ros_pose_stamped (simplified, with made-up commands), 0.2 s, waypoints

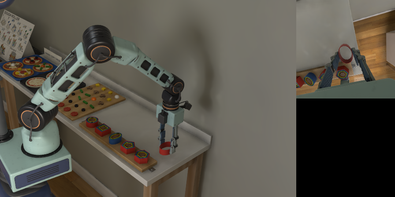R 480 -185 64, 1 1 -100, 16 -99 -1, 48. Base. Camera -331 -1152 968, 52 71 -48, 82 -57 5
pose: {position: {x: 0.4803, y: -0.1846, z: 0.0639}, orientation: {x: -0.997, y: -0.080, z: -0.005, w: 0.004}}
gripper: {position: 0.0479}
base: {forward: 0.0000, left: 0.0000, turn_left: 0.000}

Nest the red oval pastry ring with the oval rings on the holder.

pose: {position: {x: 0.4590, y: -0.1529, z: 0.0822}, orientation: {x: -0.997, y: -0.080, z: -0.004, w: 0.005}}
gripper: {position: 0.0423}
base: {forward: 0.0000, left: 0.0002, turn_left: 0.000}
